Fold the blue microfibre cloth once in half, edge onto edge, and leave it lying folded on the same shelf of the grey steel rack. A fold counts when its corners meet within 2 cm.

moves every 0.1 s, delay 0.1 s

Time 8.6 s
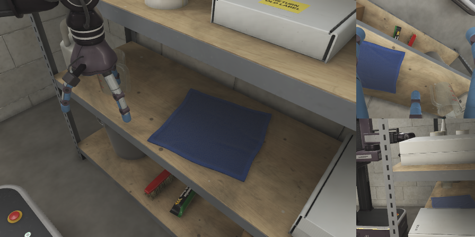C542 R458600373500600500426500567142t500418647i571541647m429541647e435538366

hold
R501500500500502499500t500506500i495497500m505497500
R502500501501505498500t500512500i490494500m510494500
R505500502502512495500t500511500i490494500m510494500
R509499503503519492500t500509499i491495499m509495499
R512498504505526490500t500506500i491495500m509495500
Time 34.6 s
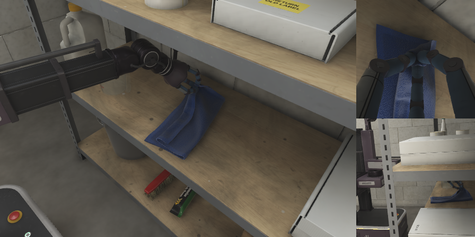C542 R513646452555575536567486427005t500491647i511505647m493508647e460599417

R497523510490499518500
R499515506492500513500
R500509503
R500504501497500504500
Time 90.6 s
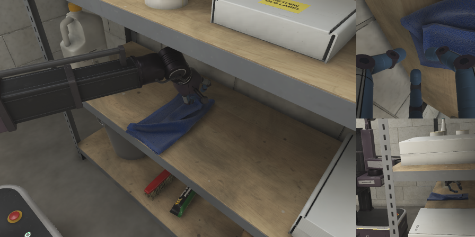C542 R516645444524579557404528501032t500476646i521512647m479512646e481597398

R506508500496488524500
R506508500494488523500
R506507502491488522500
R506507502489488520500
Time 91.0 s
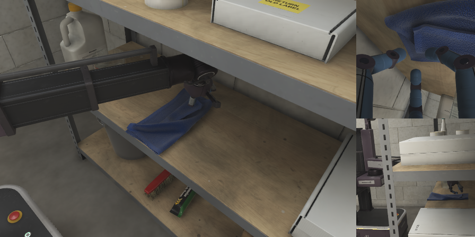C542 R517648444491584554401499485032t500476646i521512647m479512646e500597401

R505506502487489518500
R504505502487491515500
R503503502489493511500
R502502502492495507500
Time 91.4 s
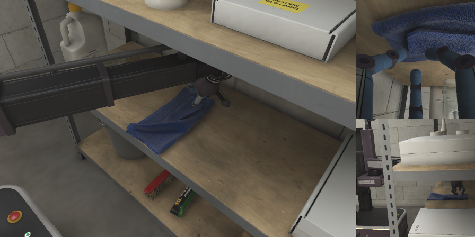C542 R518650444471586541405480476032t500476646i521512647m479512646e514597410

hold
hold
hold
hold
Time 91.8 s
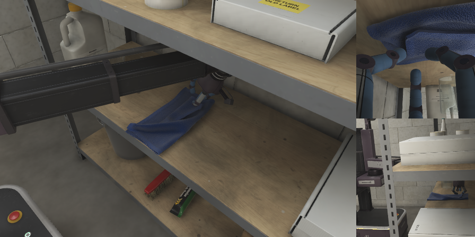C542 R518650444466587536407474474032t500476646i521512647m479512646e516597412

R500503500499500497500t500497500i503502500m497501500
R499506501497500495500
R498510502494501491500
R497512503492501488500
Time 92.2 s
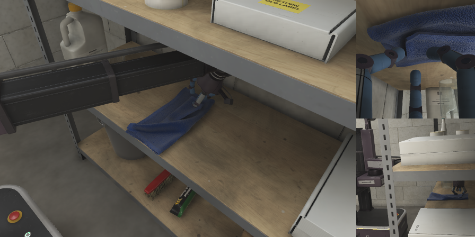C542 R518652444470589533406478475038t500473646i524514647m477513646e514597414

R497512504490501487500
R496511504489500487500
R497509503490500489500
R497507503491500490500
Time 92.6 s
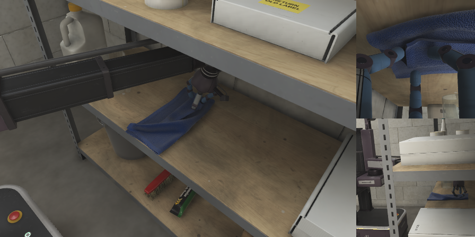C542 R518656445484596523403489478039t500473646i524514647m476513646e505597420

R499505502493500493500
R499503502495500495500t500502500i497499500m502499500
R499502500496500498500t500504500i496497500m504498500
R499501499t500504500i496497500
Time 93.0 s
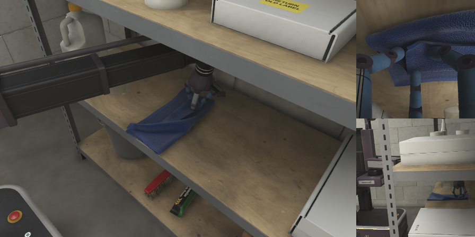C542 R517657446490598516403494478035t500475646i522513647m478513646e501597424

R499501497498500499500t500504500i496497500m504498500
R499501497t500504500i495497500m504498500
R499501497499500499500t500504500m504498500
R499501497499500499500t500504500i495497500m504498500
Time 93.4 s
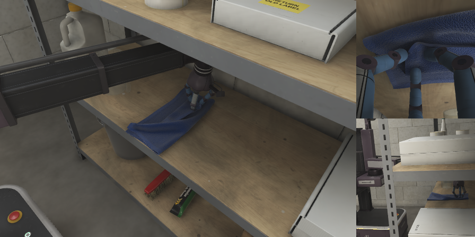C542 R517658445491599514403494478025t500479646i518510647m482510646e500597424

R499501496t500504500i495497500m504498500
R498500496499500499500t500504500i495497500m504498500
R499500496t500504500i495497499m504498500
R499500497t500504500i495497499m504497500
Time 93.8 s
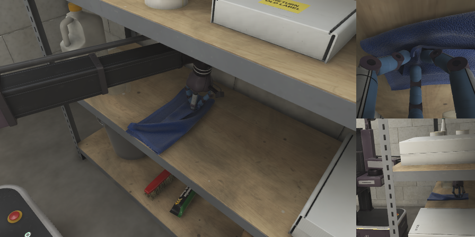C542 R516658443492599513402495478015t500484646i513508647m486508647e499597423

R499500497499500500500t500505500i495497500m504497500
R499500497t500505500m504497500
R499500497t500505500i495497500m505497500
Rt500506499i494496499m506497499
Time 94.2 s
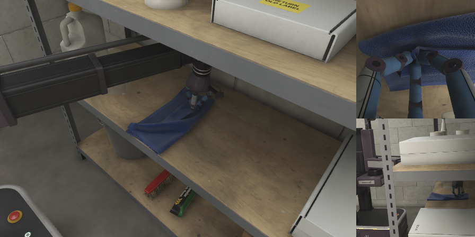C542 R516658442492599512402495478007t500488648i509506648m489506648e499597423

Rt500506499i494496499m506497499
Rt500502499m507496499
R500499499502501501500i497498498m508496498
R500498498505503501500m509495498
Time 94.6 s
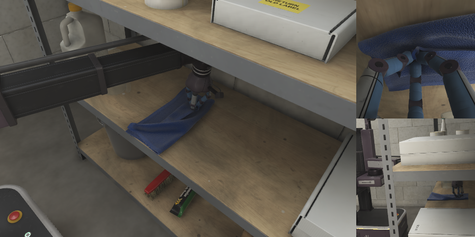C542 R516658442492599513402495479004t500488648i508505649m493504649e499597422

R500496496510505502500t500505498i494496497m505497497
R500494495514507503500t500508497i490494495m507496495
R499491494517508503500t500511495i486491492m511494492
R499489494518509502500t500512494i484490491m512493492
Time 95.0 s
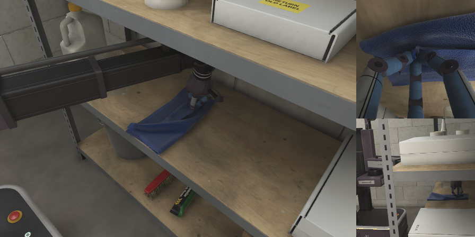C542 R516656441490596526401494484001t500489648i508505648m496503647e500597414

R498487494518509500500
R498487494517509498500
R498488495514508498500
R498491497510506498500t500512494
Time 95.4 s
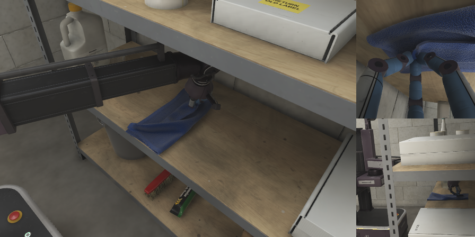C542 R516651440495589546400498494000t500489648i507505648m496502647e496597402

R499494498506503499500
R500497500503501499500
hold
hold
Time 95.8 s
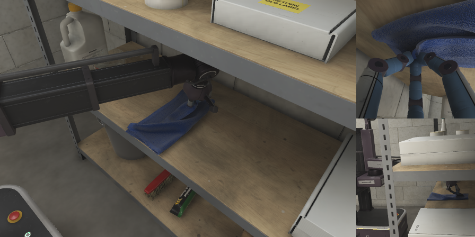C542 R516650439497587550400499496000t500489648i507505648m496502647e494597399

hold
R499499499501503500500
R498498498502506500500
R497495496505512499500
R496492495507516499500
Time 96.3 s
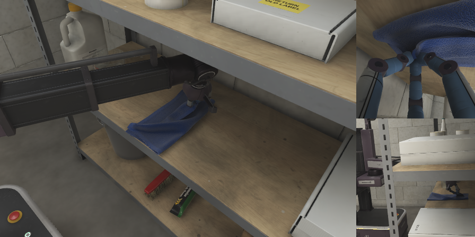C542 R515650439500586551400499502000t500489648i507505648m496502647e492597398

R496490495509521499500
R495489495509523499500
R495489495509525498500
R494489495509525498500
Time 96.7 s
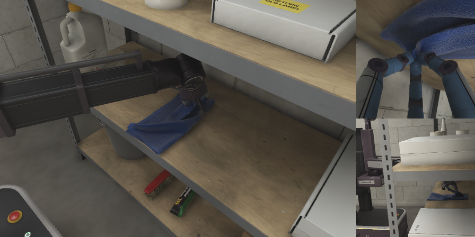C542 R514646438515580558403499526000t500489648i507505648m496502647e482597393

R494489496509525498500
R495489497509525499500
R495489498509525499500
R495489498509526499500
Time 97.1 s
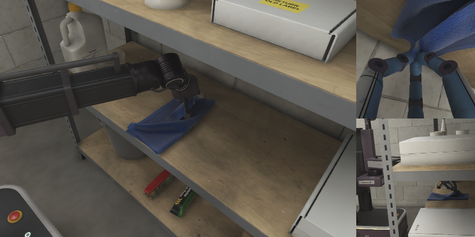C542 R513642436535573558416496555000t500489648i507505648m496502647e470597391

R494489499509526500500
R494490499509526500500
R494490500509525500500
R495490500509525500500
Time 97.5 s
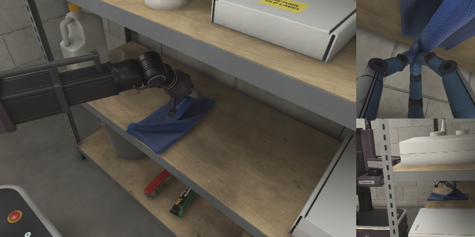C542 R512639436549569554433490574000t500488648i507505648m496502647e459597392

R495491500509524501500
R496492501509521501500
R497494501507516501500
R498496500505511501500
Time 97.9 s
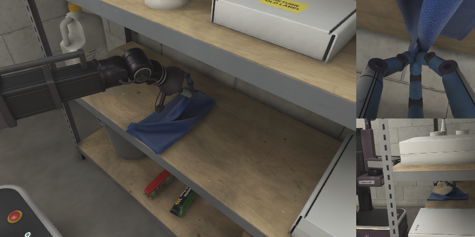C542 R511636436562564546454481587000t500488648i507505648m497502646e451597395

hold
R500499500501503500500
hold
hold
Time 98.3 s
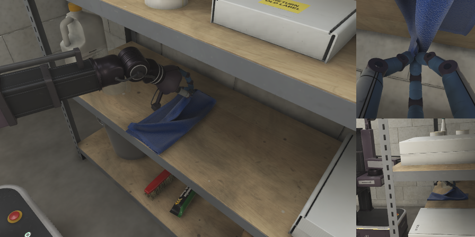C542 R510636436563563545458480588000t500488648i507504648m497502646e450597396

R500500500
hold
R499500501501501501500
R499500502503503502500
R497501505506506505500
R496501509509510507500
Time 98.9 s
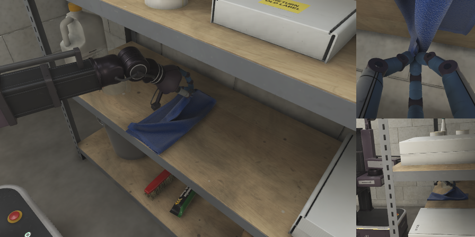C542 R510636436563563545460478589000t500488648i507504648m497502646e449597397

R494502512512514510500
R494503515514517512500
R494504516515518513500
R494504517515518513500
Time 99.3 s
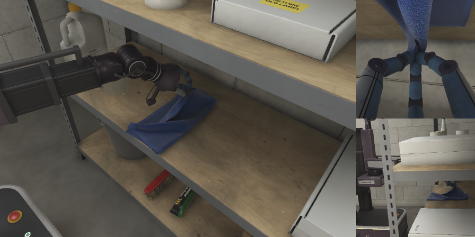C542 R508637441563565543480460589000t500488648i507504648m497502646e448597401

R495505518514518513500
R495506518513518514500
R496507518513519514500
R497508519512519514500
